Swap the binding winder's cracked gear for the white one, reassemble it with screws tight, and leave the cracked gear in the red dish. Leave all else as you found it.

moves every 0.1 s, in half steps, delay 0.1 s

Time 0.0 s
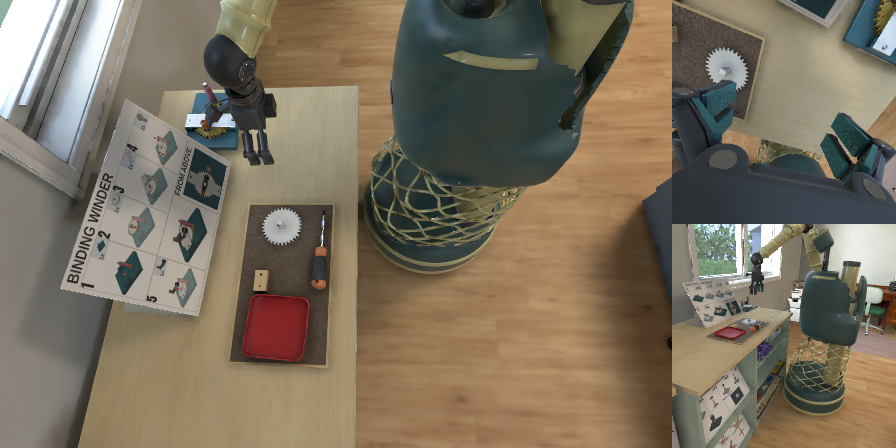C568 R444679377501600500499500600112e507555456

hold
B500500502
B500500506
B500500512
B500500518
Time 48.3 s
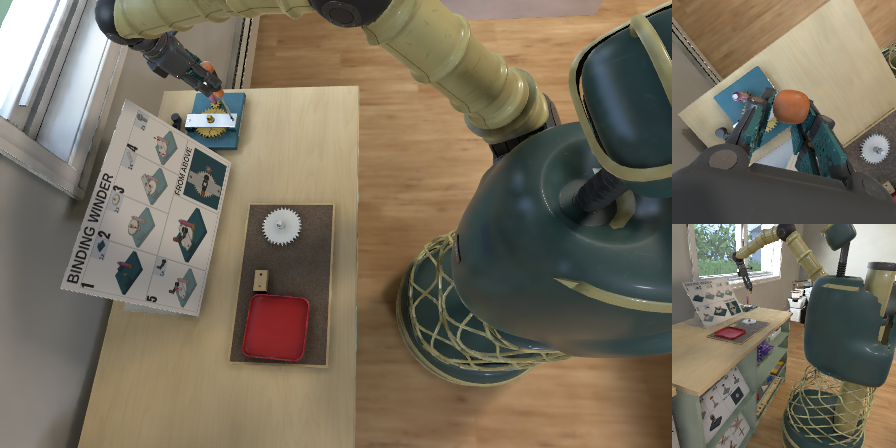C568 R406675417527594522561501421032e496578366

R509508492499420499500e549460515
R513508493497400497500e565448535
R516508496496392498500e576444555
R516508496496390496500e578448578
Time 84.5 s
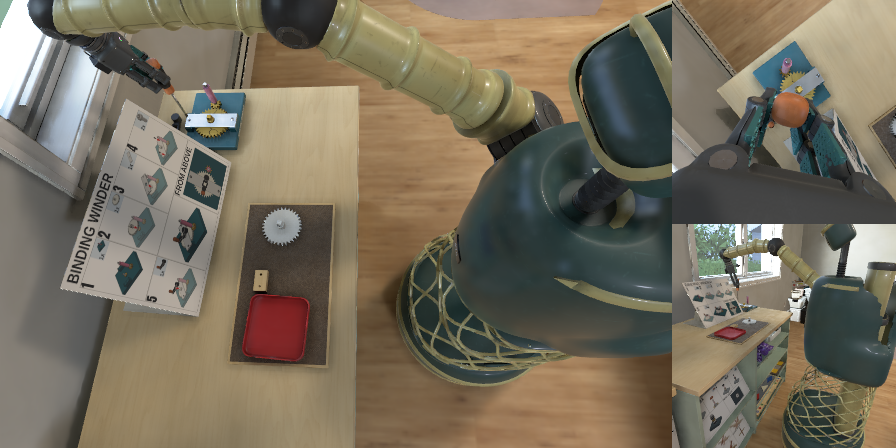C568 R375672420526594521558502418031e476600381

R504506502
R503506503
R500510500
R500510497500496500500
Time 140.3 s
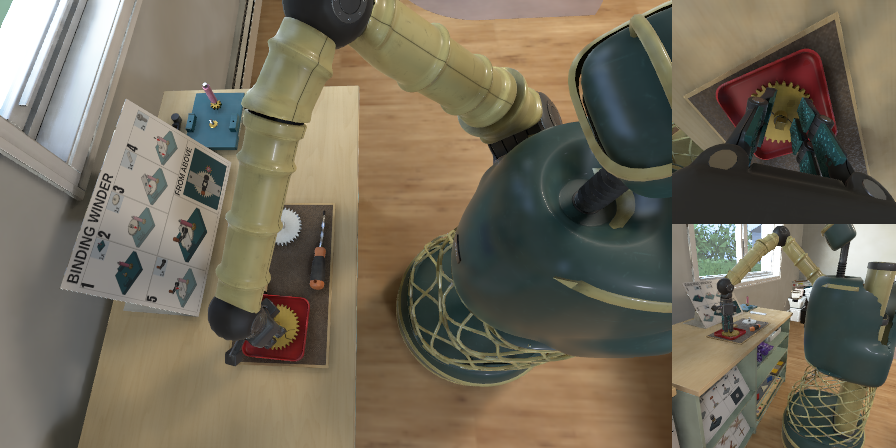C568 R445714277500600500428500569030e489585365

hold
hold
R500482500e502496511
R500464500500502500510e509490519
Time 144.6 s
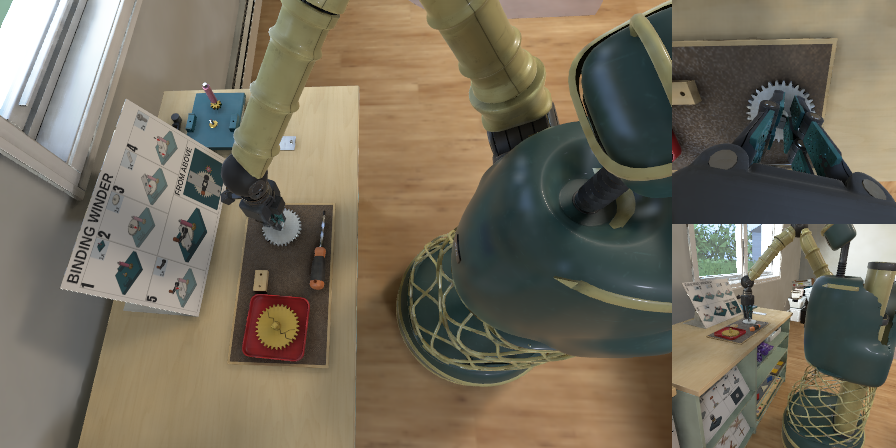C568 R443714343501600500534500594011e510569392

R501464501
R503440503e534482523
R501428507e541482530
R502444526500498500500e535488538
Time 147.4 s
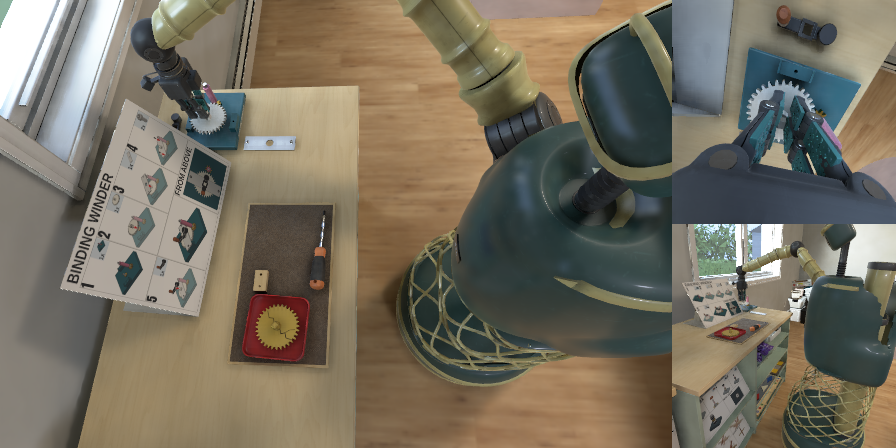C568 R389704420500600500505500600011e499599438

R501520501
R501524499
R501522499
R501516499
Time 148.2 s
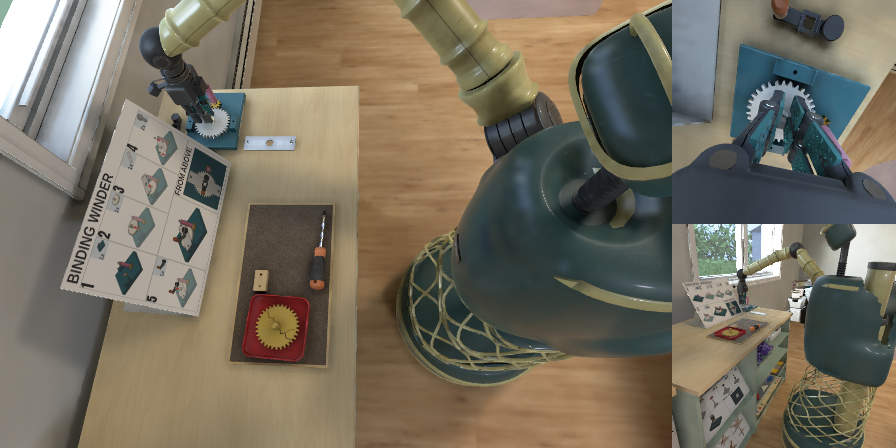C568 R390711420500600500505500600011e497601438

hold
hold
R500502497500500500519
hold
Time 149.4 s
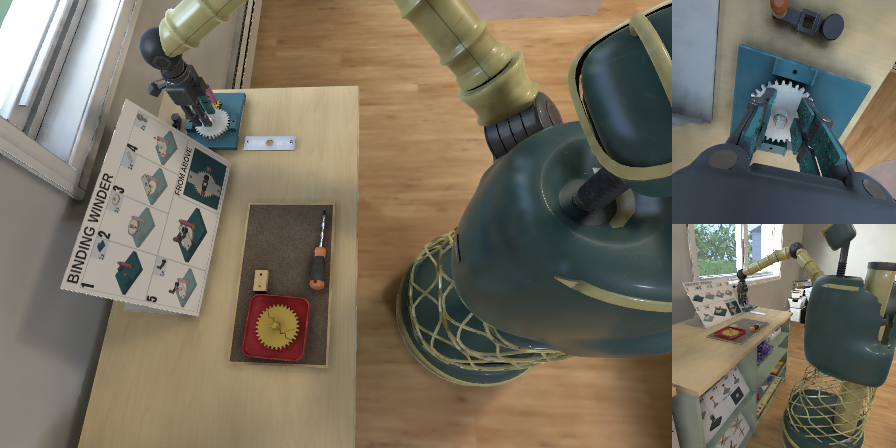C568 R390711421500600500506500600030e497601438

R501468499500500500526e513492505
R507452496
R516448494
R535462484
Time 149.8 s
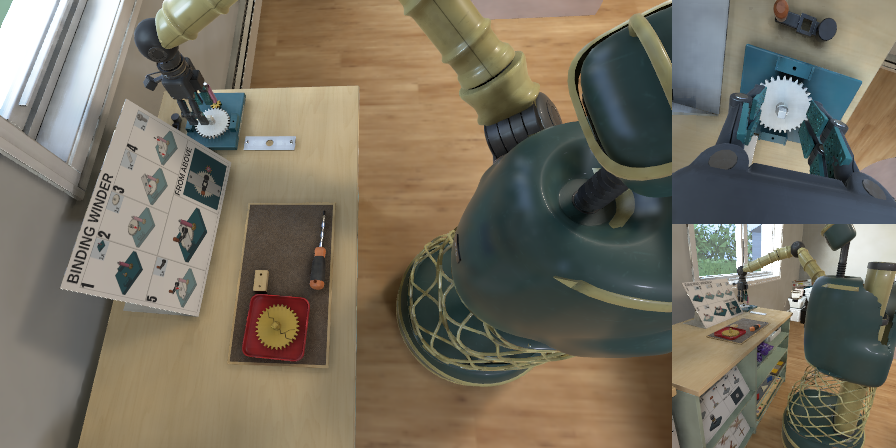C568 R390705420500600500506500600055e500599438

R559484478
R583496472e559462519
R603500467e570458523
R613498463e573454517
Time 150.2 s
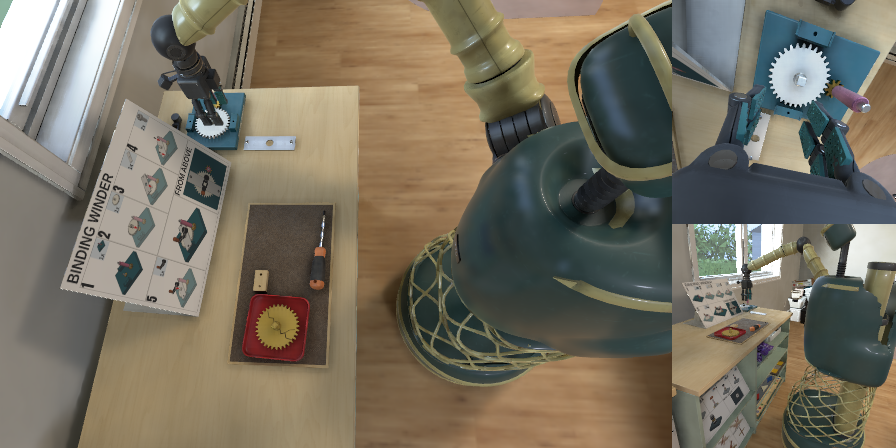C568 R405700415500600500506500600056e509591440

R612498462e573456511
R598502467e562466508
R580510475e546476506
R553524484
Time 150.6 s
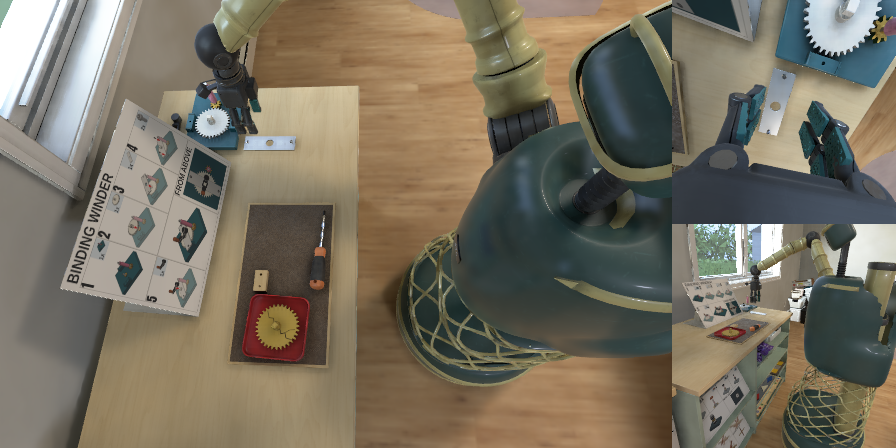C568 R428700408499600500506500600056e525582443

R529538490
R510548496
R503550497
R501540499e480514505
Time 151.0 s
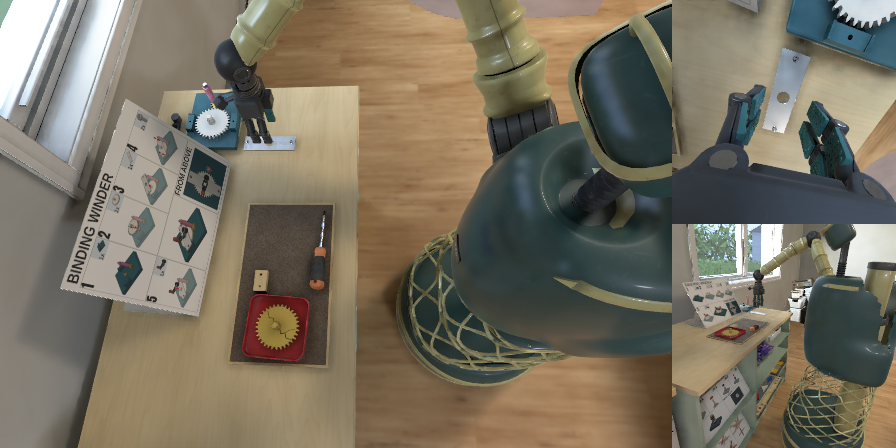C568 R434709406500600500506500600056e526581443

R500524500
R499510499
hold
hold
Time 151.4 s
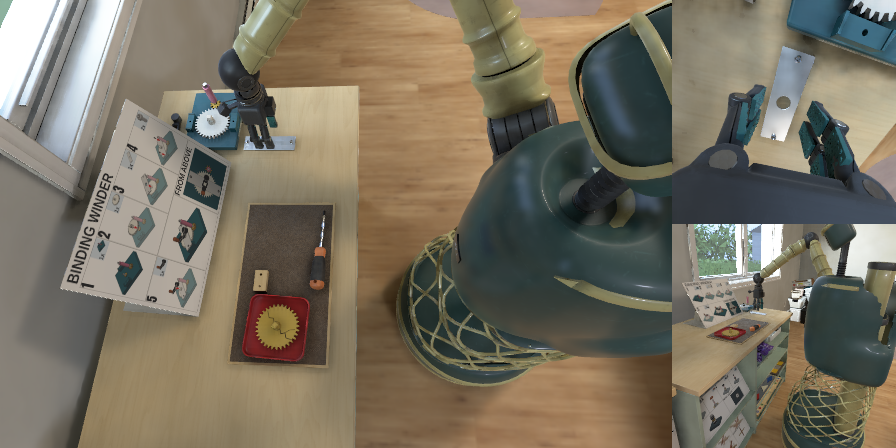C568 R434714406500600500506500600056e522583443

hold
R500506500500498500500
R500516500
R500530500
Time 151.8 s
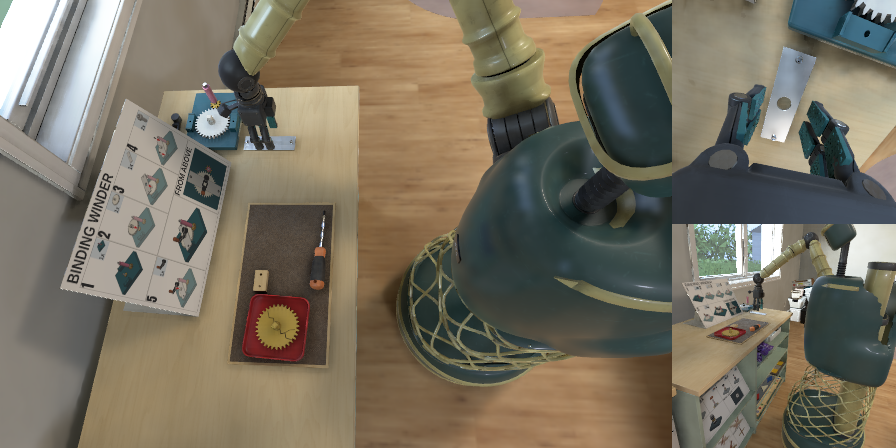C568 R434715406500600500505500600056e522583443

R500536500
R500532500
R501520501
R500508500500500503500
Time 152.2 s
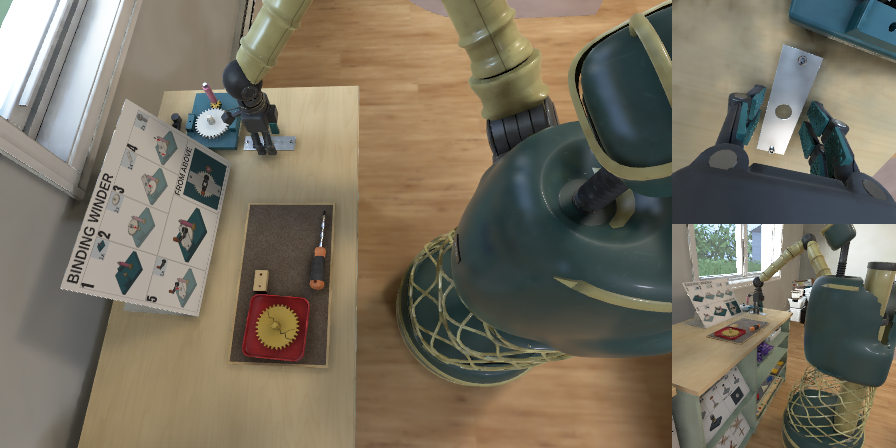C568 R434722406501600500505500600056e518585442

R501502499
hold
hold
R499500499500500500460
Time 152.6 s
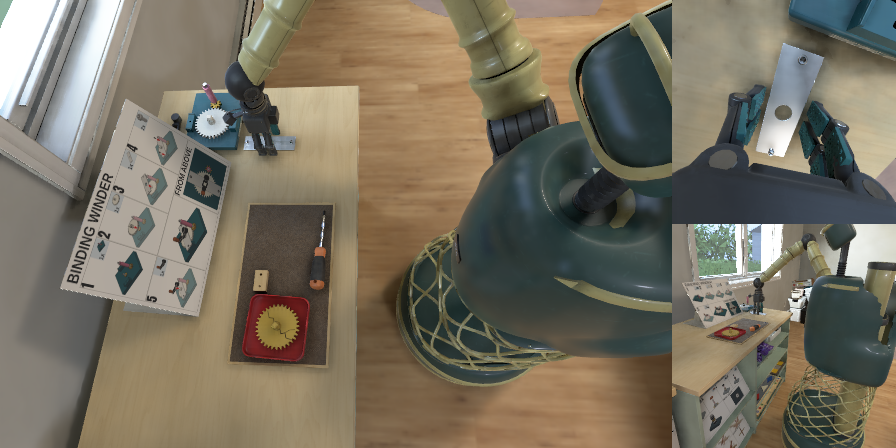C568 R434723406499600500505500600056e518585442

R499500499500500500490
R499500499500500500490
R501502501500500500460
R501502501500500500490
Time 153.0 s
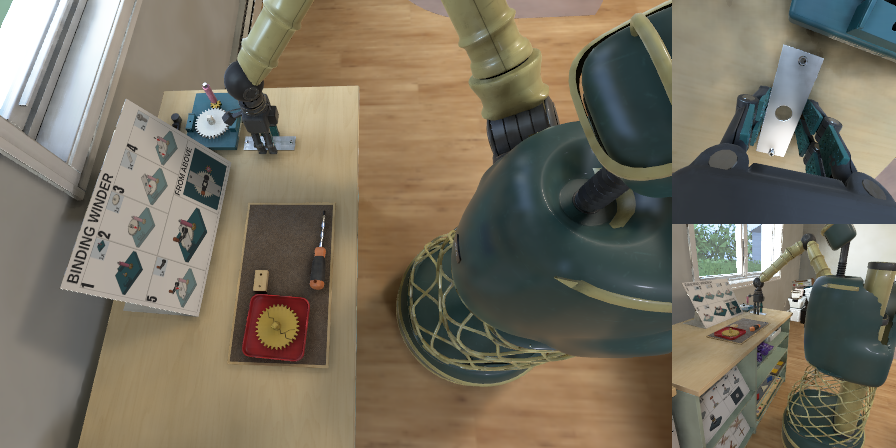C568 R434722406500600500505500600044e518585442

R501502499500500500490
R501502499500500500490
R500502500500500500490
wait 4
R501484499e512498508
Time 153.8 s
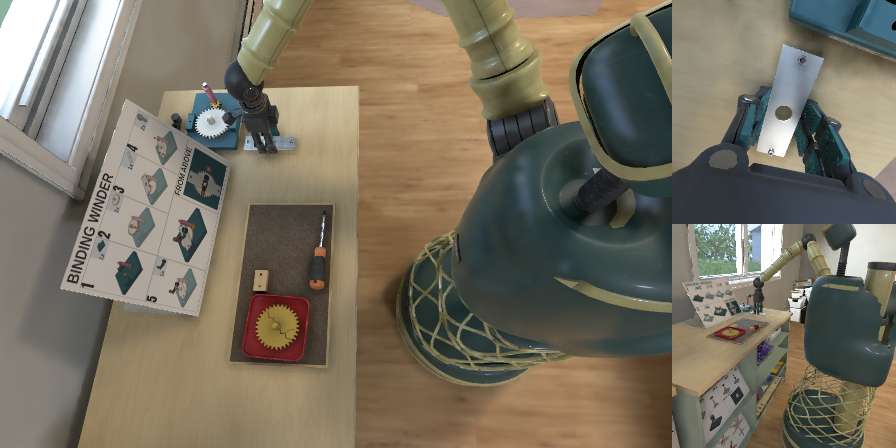C568 R434722406500600500505500600043e518585442

R501462499e525492509
R500430500e538480506
R497408500e545474505
R489418502e531482504
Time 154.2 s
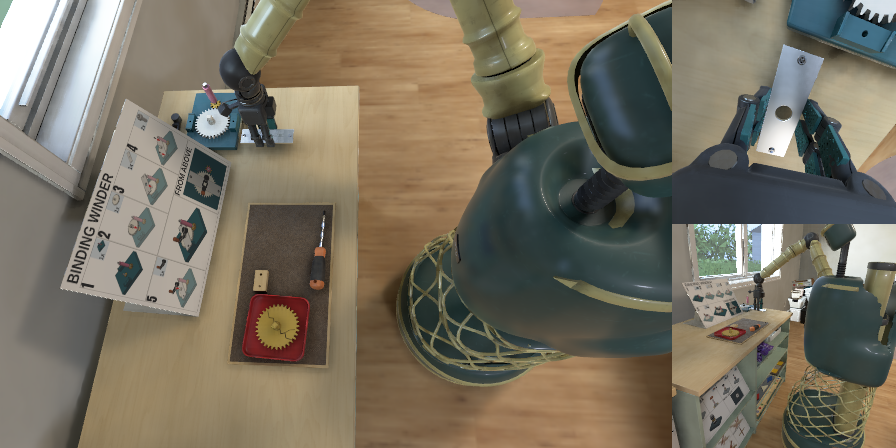C568 R434712406499600500505500600043e523583443

R473444509
R444476519
R418492529
R395500537e434542496
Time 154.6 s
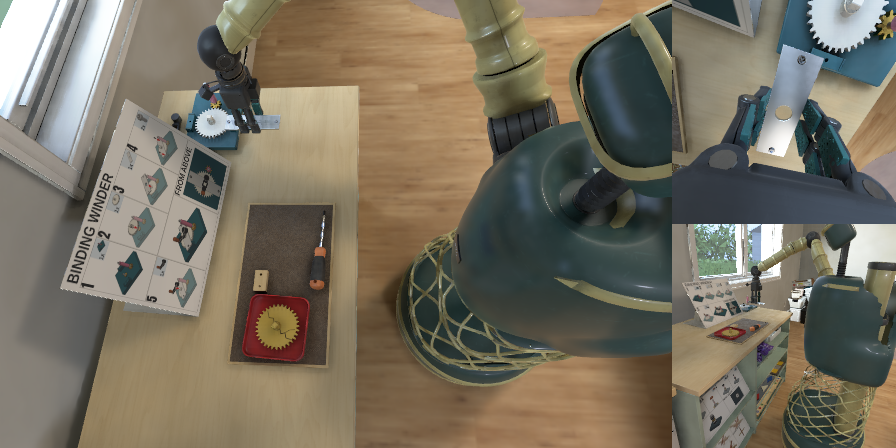C568 R425701409500600500505500600043e525582443

R382500543e427552494
R388510541e427552489
R407518532e434546487
R434520520
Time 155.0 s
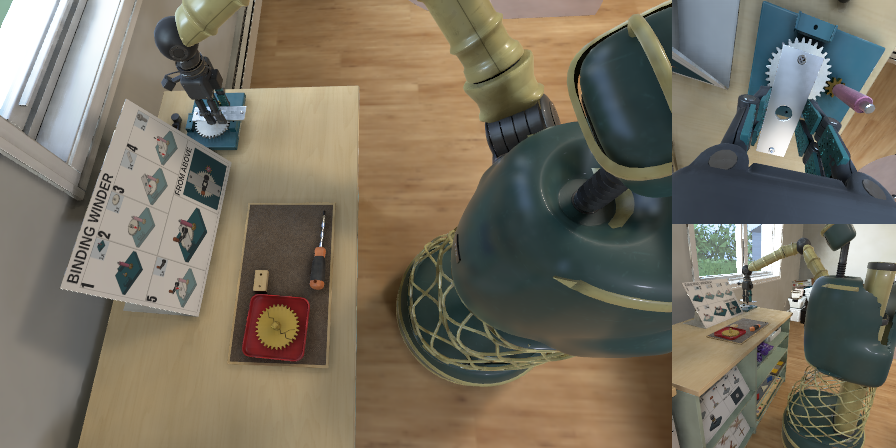C568 R403702417501600499505501600043e509592442

R460520513
R483512505
hold
hold
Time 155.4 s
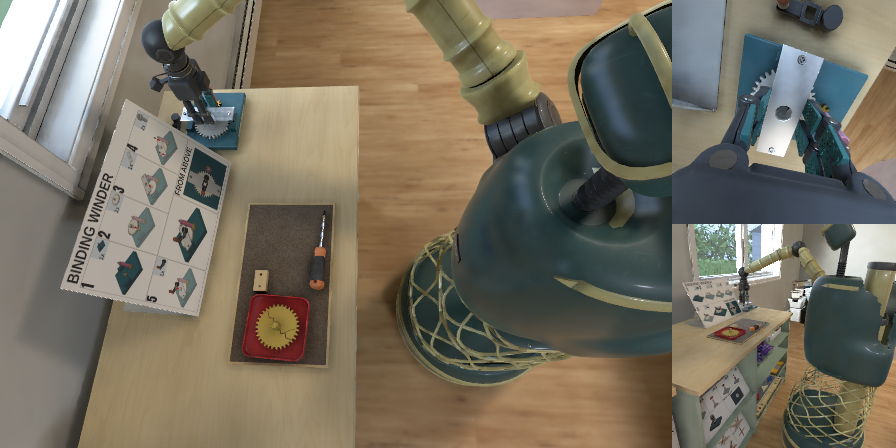C568 R393707421500600500505500600043e501598440

hold
hold
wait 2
R500502500
R500508500501498499500
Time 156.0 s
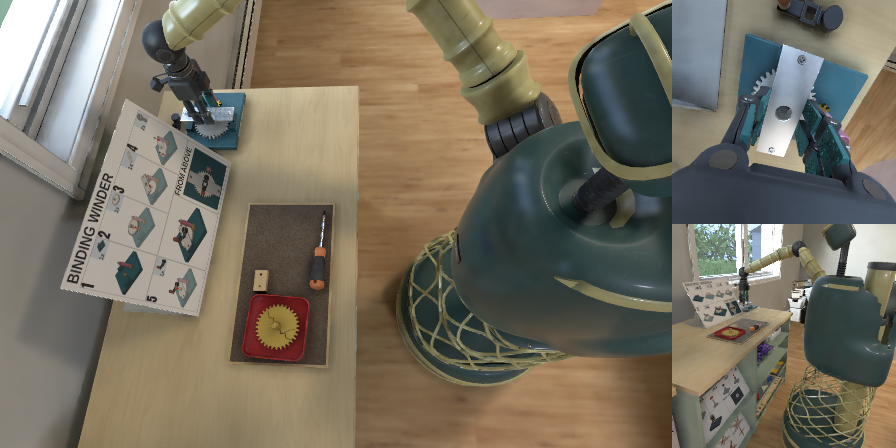C568 R393706420500600500505500600043e501598440

R500518500
R500522497500500500500
R501518499
R500510500
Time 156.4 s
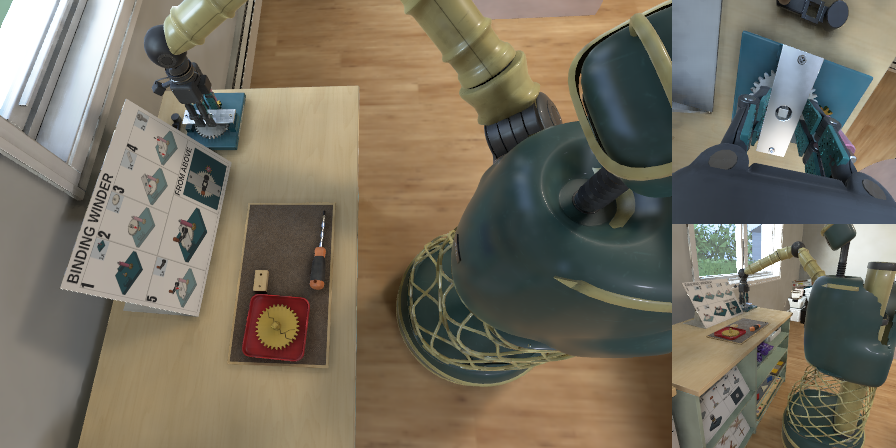C568 R393710420500600500504500600043e500599440

R499504499
hold
hold
hold
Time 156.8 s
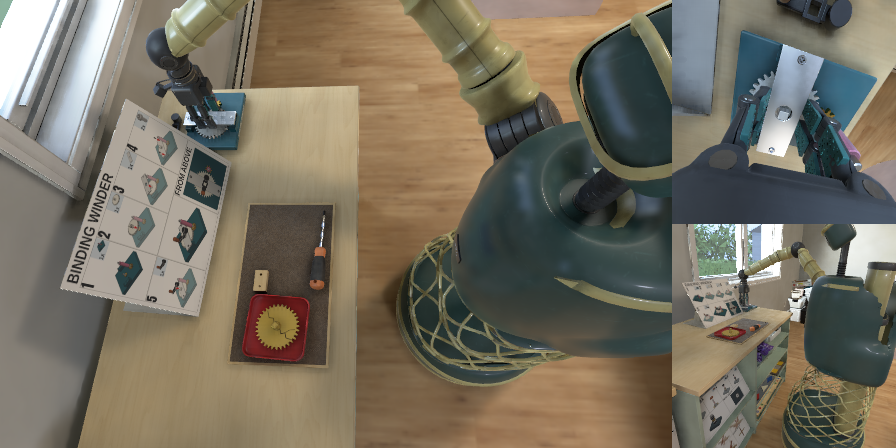C568 R393711420500600500504500600043e499600440

hold
hold
R503498500
R503496500
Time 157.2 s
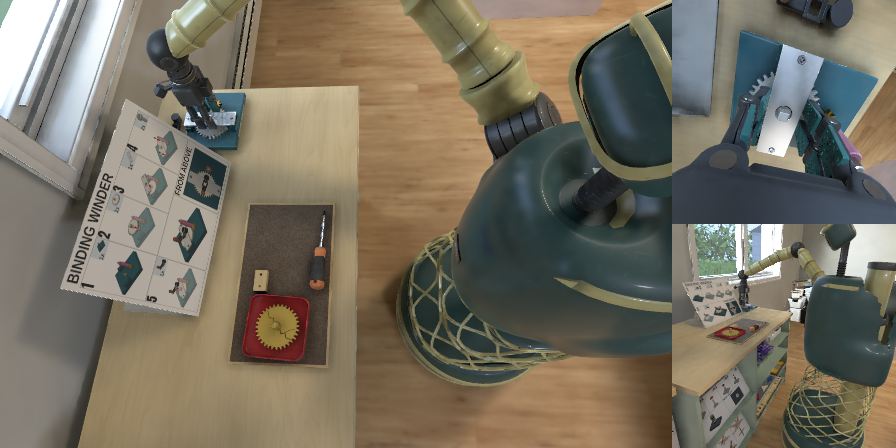C568 R393712420500600500504500600043e499600439

hold
hold
hold
hold
R499498499
